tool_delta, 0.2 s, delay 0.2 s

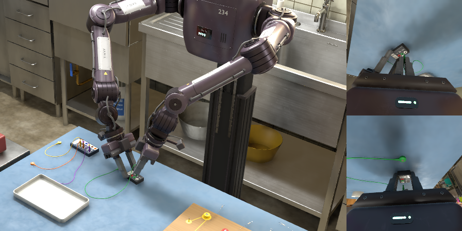R -81 1161 1582, 42 82 -40, 69 -1 72, 34. L -54 1125 1549, -39 92 -1, 2 0 -100, 4. Camera 2029, 3 51 86, 100 -6 0

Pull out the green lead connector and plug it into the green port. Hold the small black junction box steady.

R504501504500501500466 L492493503500500500496
